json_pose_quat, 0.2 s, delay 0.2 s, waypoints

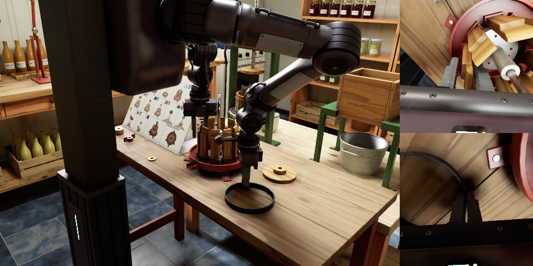R 291 -224 20, 0 0 -100, 70 71 0, 3. L 299 -14 122, 0 0 -100, 76 -65 0, 25. Base. Camera -487 -757 564, 67 64 -38, 69 -73 1
{"right": {"position": [0.291, -0.224, 0.020], "rotation": [0.001, 0.380, 0.925, -0.001], "gripper": 0.003}, "left": {"position": [0.299, -0.014, 0.122], "rotation": [0.001, -0.908, -0.419, 0.002], "gripper": 0.025}, "base": [0.000, 0.000, 0.000]}

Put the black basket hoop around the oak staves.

{"right": {"position": [0.291, -0.224, 0.046], "rotation": [0.000, 0.379, 0.925, 0.001], "gripper": 0.000}, "left": {"position": [0.303, -0.008, 0.181], "rotation": [0.000, -0.908, -0.419, 0.001]}}
